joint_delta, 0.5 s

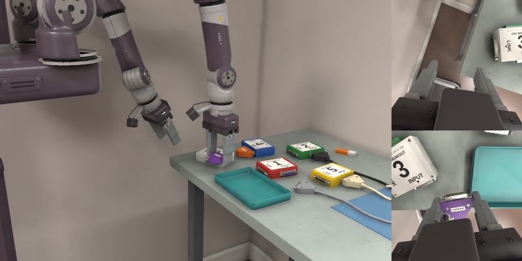R joints 4 55 23 92 1 10 -15, 438 -216 62, 1 0 -100, 16 -99 0, 54. L joints -44 20 96 45 -89 22 138, 384 -7 61, 47 6 -88, 16 -99 1, 66. Torso joints 831. Camera -143 -1059 471, 49 82 -31, 86 -51 1

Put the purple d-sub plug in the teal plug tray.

R635542464424482568383487 L500499501500499500501500
